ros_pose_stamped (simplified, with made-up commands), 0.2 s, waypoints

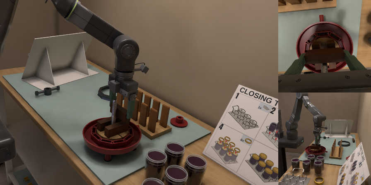R 486 -292 161, 0 0 -100, 0 -100 0, 91. Base. Camera -44 -929 600, 63 66 -40, 75 -66 10
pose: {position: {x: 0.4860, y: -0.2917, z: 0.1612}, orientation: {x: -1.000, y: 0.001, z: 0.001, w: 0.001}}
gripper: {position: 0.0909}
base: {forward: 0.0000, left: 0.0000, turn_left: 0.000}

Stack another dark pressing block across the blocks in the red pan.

pose: {position: {x: 0.4835, y: -0.2899, z: 0.1573}, orientation: {x: -1.000, y: 0.001, z: 0.000, w: 0.001}}
gripper: {position: 0.0809}
base: {forward: -0.0002, left: 0.0000, turn_left: 0.000}
